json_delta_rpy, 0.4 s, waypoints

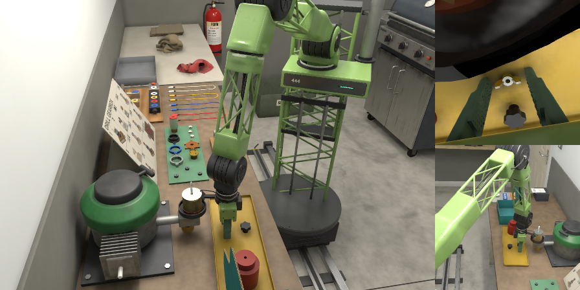R 868 -136 9, 0 0 -100, -91 -42 0, 50. Base. Camera 1629 121 842, -79 -29 -54, -35 94 0

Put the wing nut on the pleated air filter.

{"arm": {"position": {"x": -0.1, "y": 0.0, "z": 0.0}, "rotation": {"roll": 0.0, "pitch": 0.0, "yaw": 0.5}, "grip": 0.27}, "base": {"forward": -0.1, "left": -0.1, "turn_left": 0.0}}
